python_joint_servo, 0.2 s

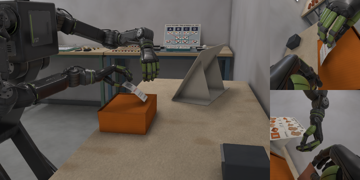R joints 29 36 -67 119 -37 -39 56, 471 -1 155, 76 23 -61, 39 59 71, 14, tips 12 45 122, 22 74 126, 5 76 124, -13 73 122, -27 69 109. L joints 61 39 -59 87 88 -62 -33, 534 113 156, 4 -8 -100, -35 93 -9, 0, tips 15 -59 118, 22 -46 123, 5 -48 124, -13 -51 122, -27 -53 109. Torso joints 463. Base. Camera 808 -1113 434, -25 93 -25, 97 25 -2
right.servo_j([0.511, 0.631, -1.171, 2.084, -0.641, -0.677, 0.975])
right.gripper.move(0.014)
right.move_thumb(0.012, 0.045, 0.122)
right.move_index(0.022, 0.074, 0.126)
right.move_middle(0.005, 0.076, 0.124)
right.move_ring(-0.013, 0.073, 0.122)
right.move_little(-0.027, 0.069, 0.109)
left.servo_j([1.057, 0.679, -1.037, 1.526, 1.536, -1.090, -0.576])
left.gripper.move(0.000)
left.move_thumb(0.015, -0.059, 0.118)
left.move_index(0.022, -0.046, 0.123)
left.move_middle(0.005, -0.048, 0.124)
left.move_ring(-0.013, -0.051, 0.122)
left.move_little(-0.027, -0.053, 0.109)
torso.move(0.463)
base.move(0.000, 0.000, 0.000)

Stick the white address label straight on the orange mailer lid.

right.servo_j([0.469, 0.620, -1.165, 2.053, -0.707, -0.651, 1.009])
right.move_thumb(0.013, 0.045, 0.122)
right.move_little(-0.028, 0.069, 0.109)
left.servo_j([1.057, 0.679, -1.037, 1.527, 1.536, -1.089, -0.575])
left.move_thumb(0.020, -0.076, 0.106)
left.move_index(0.019, -0.032, 0.116)
left.move_middle(0.005, -0.040, 0.120)
left.move_ring(-0.013, -0.051, 0.121)
